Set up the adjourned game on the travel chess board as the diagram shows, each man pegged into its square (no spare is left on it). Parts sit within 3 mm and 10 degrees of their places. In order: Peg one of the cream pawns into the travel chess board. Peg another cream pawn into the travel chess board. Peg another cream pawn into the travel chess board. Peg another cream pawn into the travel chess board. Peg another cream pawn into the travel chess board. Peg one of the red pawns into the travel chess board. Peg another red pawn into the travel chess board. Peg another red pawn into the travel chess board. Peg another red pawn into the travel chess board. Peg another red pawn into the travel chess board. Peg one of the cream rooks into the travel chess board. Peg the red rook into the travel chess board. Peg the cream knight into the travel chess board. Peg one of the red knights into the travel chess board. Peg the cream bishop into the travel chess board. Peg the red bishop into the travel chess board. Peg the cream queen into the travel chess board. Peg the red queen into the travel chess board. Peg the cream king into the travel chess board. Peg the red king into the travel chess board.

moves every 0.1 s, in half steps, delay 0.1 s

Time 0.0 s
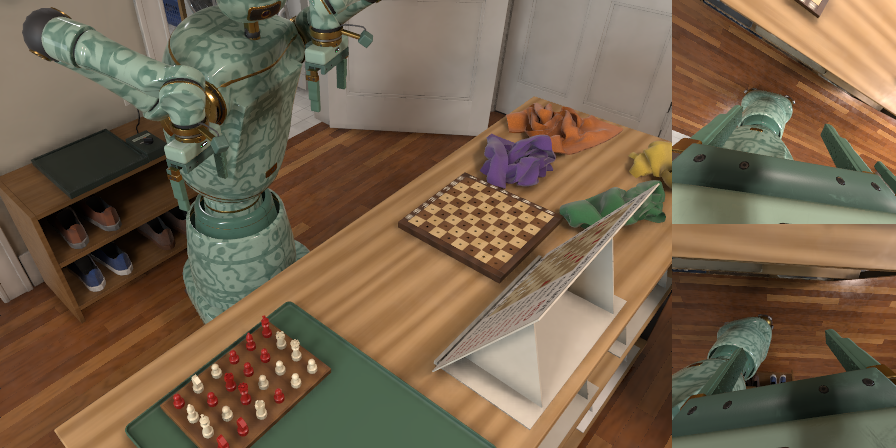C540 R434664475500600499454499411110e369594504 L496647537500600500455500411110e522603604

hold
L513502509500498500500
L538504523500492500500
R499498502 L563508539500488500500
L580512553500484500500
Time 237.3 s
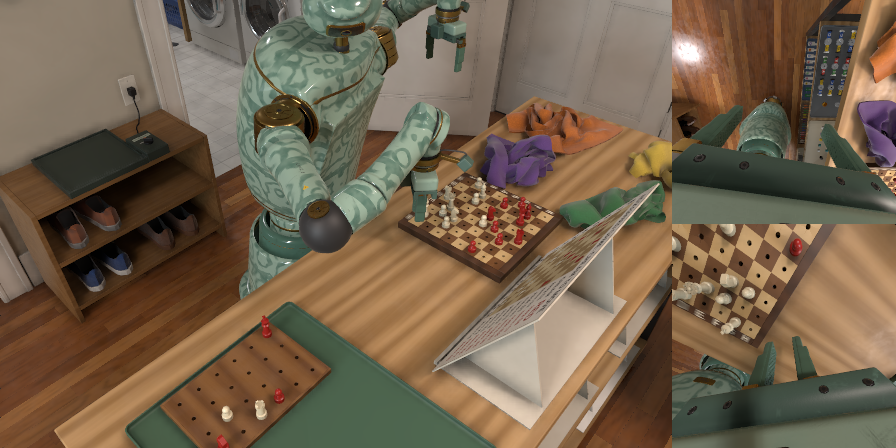C540 R541689481500600500504500400025e491654434 L576674643500600500558500418110e538655693

R445496405
R441498410
R436498413
R432500415
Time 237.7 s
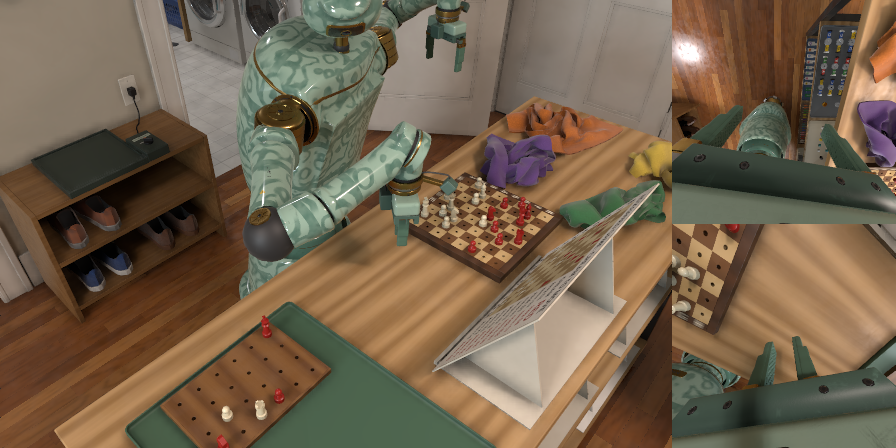C540 R531689464500600501504500400025e473654431 L576674643500600500558500418110e538655693

R427500418
R423502424
R418502427
R414504433500500500500
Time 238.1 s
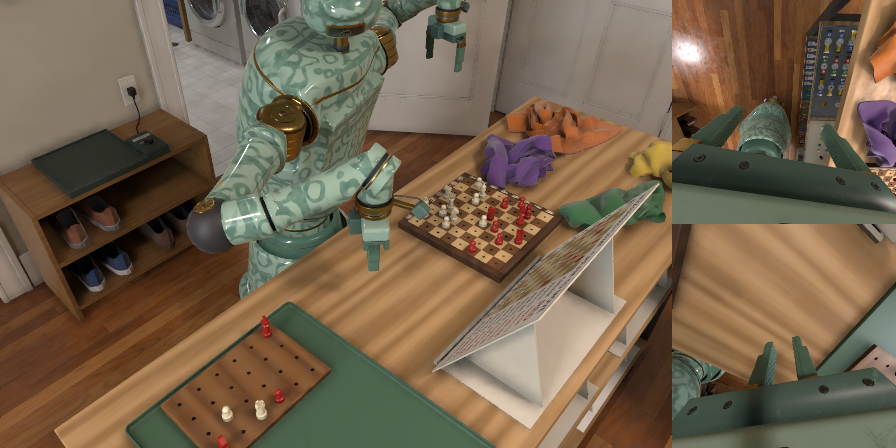C540 R515689446500600500504500400025e449651433 L576674643500600500558500418110e538655693

R413504439
R408504442
R408504446
R403506452
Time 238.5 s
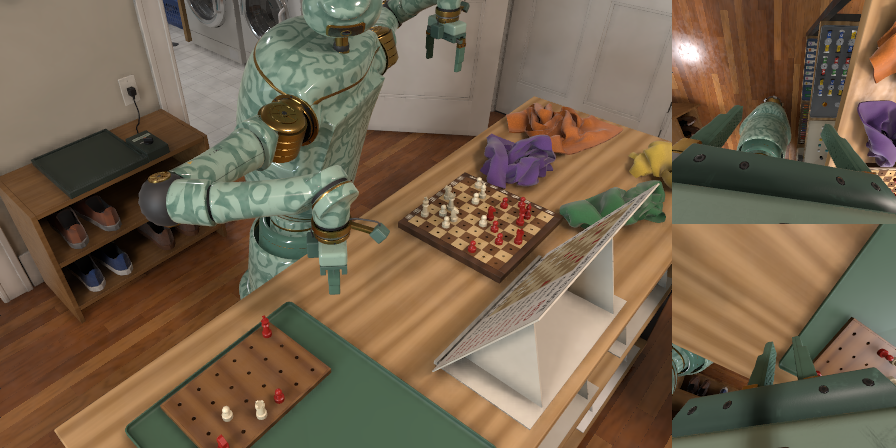C540 R496690433500600500504500400025e428644443 L576674643500600500558500418110e538655693

R403508456e439490557
R408508462e445502554
R415508469
R430508477
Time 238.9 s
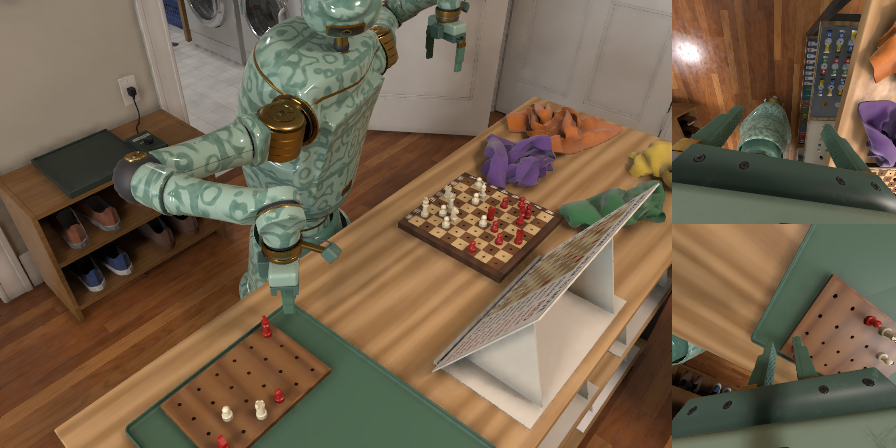C540 R476692424501600500504500400025e413641455 L576674643500600500558500418110e538655693

R451506486
R475502493
hold
hold
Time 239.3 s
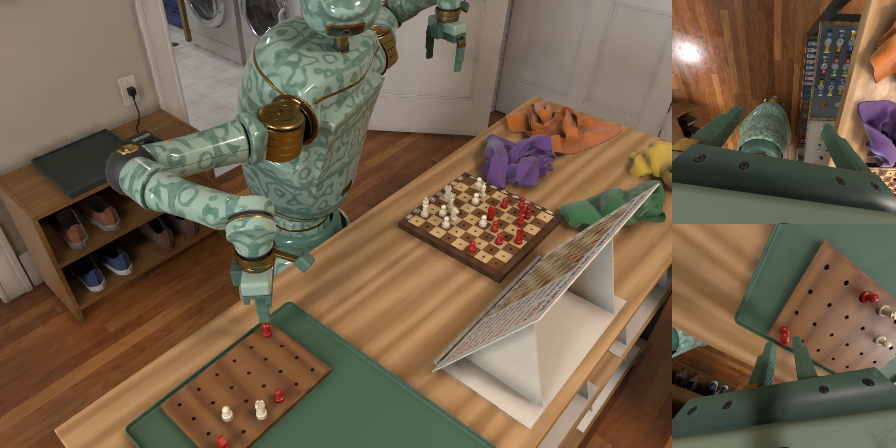C540 R467693421500600500504500400025e408641462 L576674643500600500558500418110e538655693

hold
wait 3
R496504500
R492516499
R494548499e496520503
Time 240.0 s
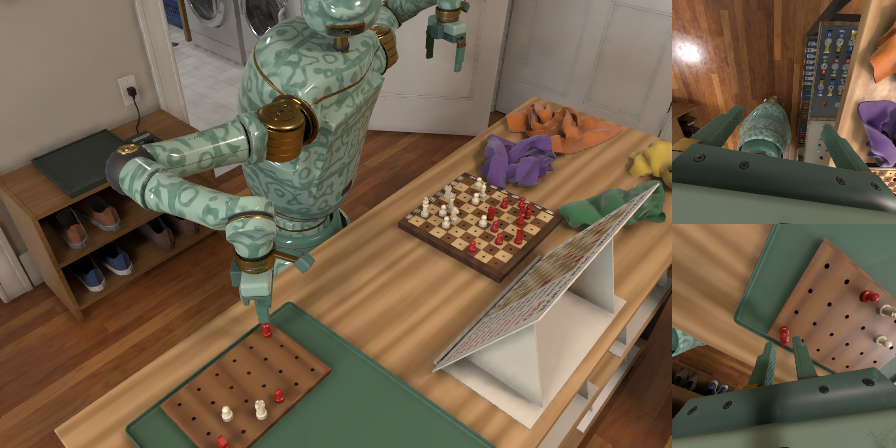C540 R466694421500600500504500400025e407642462 L576674643500600500558500418110e538655693

R498576502e498528500
R500564500e500522498
R500534500e500512498
R500512502
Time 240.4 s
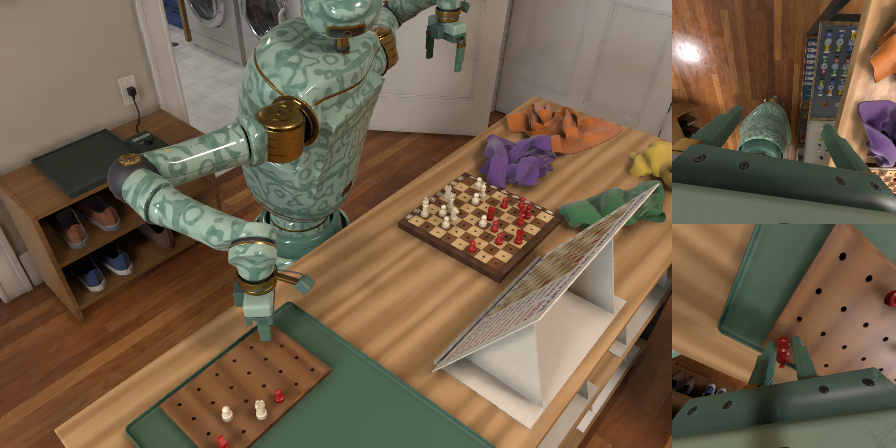C540 R466706420500600500504500400025e407646462 L576674643500600500558500418110e538655693

R500506502
hold
hold
R500498500500500500476
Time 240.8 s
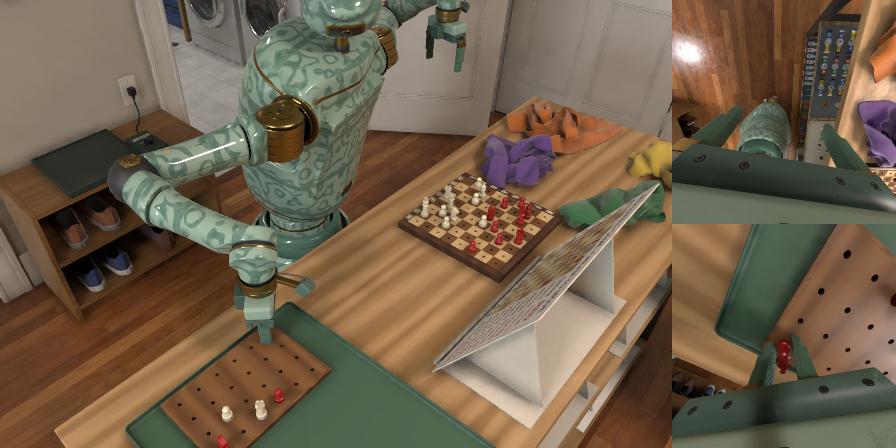C540 R466708421500600500504500400025e407646462 L576674643500600500558500418110e538655693

hold
hold
hold
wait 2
R498486500
